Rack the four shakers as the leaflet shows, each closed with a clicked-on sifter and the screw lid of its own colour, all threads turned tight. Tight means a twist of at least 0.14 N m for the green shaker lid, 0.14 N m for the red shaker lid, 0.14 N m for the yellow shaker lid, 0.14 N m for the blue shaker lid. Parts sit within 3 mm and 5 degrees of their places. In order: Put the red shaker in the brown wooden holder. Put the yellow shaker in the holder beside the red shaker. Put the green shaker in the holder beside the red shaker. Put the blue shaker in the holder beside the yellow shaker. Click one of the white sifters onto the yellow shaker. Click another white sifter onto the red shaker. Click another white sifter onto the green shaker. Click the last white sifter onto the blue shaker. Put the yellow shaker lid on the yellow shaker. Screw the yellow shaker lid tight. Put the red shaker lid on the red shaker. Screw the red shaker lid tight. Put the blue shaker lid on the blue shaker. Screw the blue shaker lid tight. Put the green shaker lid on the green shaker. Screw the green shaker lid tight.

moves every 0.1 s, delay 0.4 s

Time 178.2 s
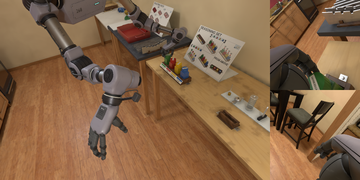C541 R463626323508599489437497422096t515488623i526605624m505606625r484606622l460602603e423601407 L543680553500600499598500480037t515481624i523428625m505429625r488458556l472461551e494604558

L500500500500497500500t500500499i500499500m500499500
L500500500500495500500t500500499
L500500500500489500500i500499500m500499500
L501500500500482500500t500501500i500499500m500499500
L501500500500468500500t500504501i501495500m500494500r500500501l500500501
L500500500500453500500i501494500m500492500r500501505l500501504
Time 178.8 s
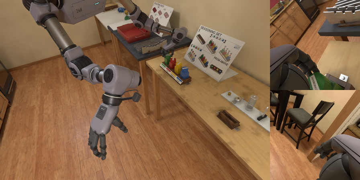C541 R463626323508599489437497422096t515488623i526605624m505606625r484606622l460602603e423601407 L543680552500600500598500482041t515483624i523427625m505428625r488458556l472461551e494604557

L500499501499443500500t500502501m500494500r500502507l500501505
L500499500499440500500m500498500r500502506l500501505
L500499500499439500500m500501500r500501505l500501504
L500499499498439500500l500500503
L501499500498438500500r500500502l500500502
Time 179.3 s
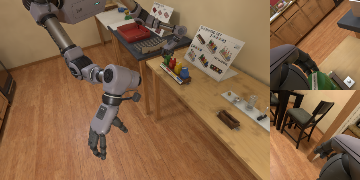C541 R463626323508599489437497422096t515488623i526605624m505606625r484606622l460602603e423601407 L543681552500600500596500528050t515487624i523422625m505421625r488458557l473461552e496600565

L501500501499440500500
L500500500499447499500t500499500r500500501
L499500500499457499500
L499500500499466499500
L500500500499468499500
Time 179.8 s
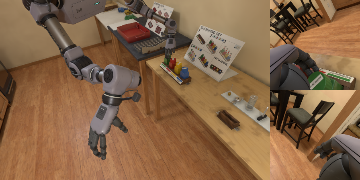C541 R463626323508599489437497422096t515488623i526605624m505606625r484606622l460602603e423601407 L544680552500600501519499598052t515487625i523420625m505420625r489460565l473462559e488586591

L499500499499468499500
L500500499500469499500
L500500499500469499500
L500500499500469498500
L499500499500466498500
